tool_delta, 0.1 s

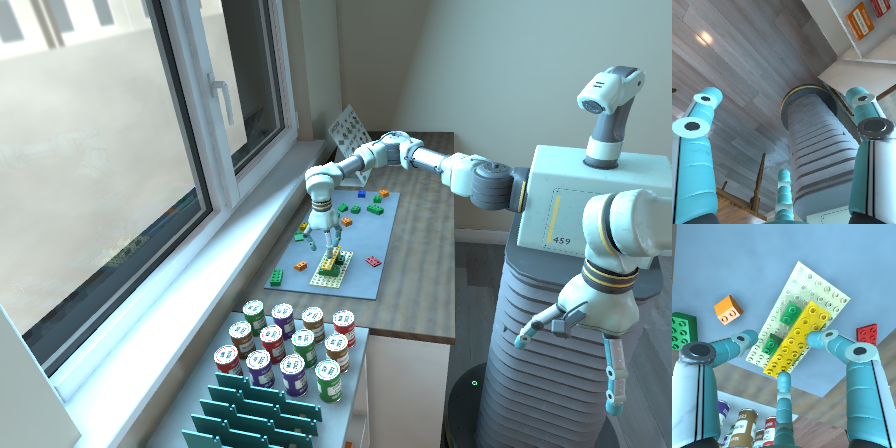R -83 751 1105, 0 100 0, 96 0 -27, 62, tips 0 -41 146, 33 19 146, -33 19 146. L 334 522 435, 0 100 0, -89 0 45, 142, tips 0 82 147, 71 -41 147, -71 -41 147. Base. Camera 841, -4 51 86, 100 7 0

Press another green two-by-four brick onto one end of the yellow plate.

R500500500500500500502t500501500i502502501m498501501 L500500500500500500500 B500500500
